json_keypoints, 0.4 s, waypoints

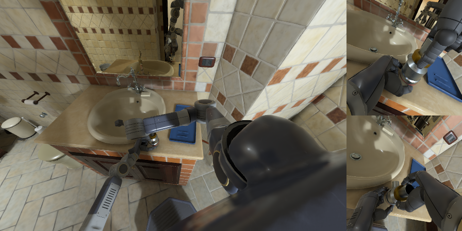R 457 -148 122, 0 0 -100, 62 -78 0, 49, tips 16 13 124, 24 77 126, 6 77 126, -10 43 56, -22 41 51. L 458 -138 28, -11 -86 -50, -99 13 0, 32, tips 17 -14 124, 15 -79 125, 6 -45 63, -10 -42 56, -22 -41 51. Base. Head -35 48. Camera 99 -45 669, 55 -38 -75, -57 -82 0
{"right": {"points": [457.0, -147.8, 242.2, 435.9, -121.0, 122.1, 478.7, -174.8, 122.2], "thumb": [15.7, 13.0, 124.5], "index": [24.2, 76.7, 125.6], "middle": [5.6, 76.7, 125.6], "ring": [-9.8, 43.2, 55.9], "little": [-22.0, 41.5, 50.8]}, "left": {"points": [471.1, -34.7, 87.8, 431.7, -134.3, 27.7, 483.8, -141.0, 27.7], "thumb": [16.6, -14.4, 124.4], "index": [15.3, -78.7, 125.4], "middle": [6.5, -45.1, 63.0], "ring": [-10.1, -42.4, 56.1], "little": [-21.6, -41.4, 51.0]}, "base": [0.0, 0.0, 0.000], "head": [-0.604, 0.840]}

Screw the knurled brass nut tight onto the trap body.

{"right": {"points": [456.5, -148.5, 242.5, 418.2, -147.0, 122.5, 494.8, -149.8, 122.5], "thumb": [15.7, 11.0, 124.5], "index": [24.2, 82.4, 125.6], "middle": [6.6, 82.4, 125.6], "ring": [-9.8, 41.1, 63.5], "little": [-21.0, 39.5, 55.8]}, "left": {"points": [471.0, -34.7, 88.2, 439.2, -135.3, 28.1, 476.0, -140.1, 28.0], "thumb": [20.3, -47.2, 115.5], "index": [18.6, -47.5, 117.4], "ring": [-10.2, -42.6, 55.8], "little": [-21.2, -41.4, 51.0]}}
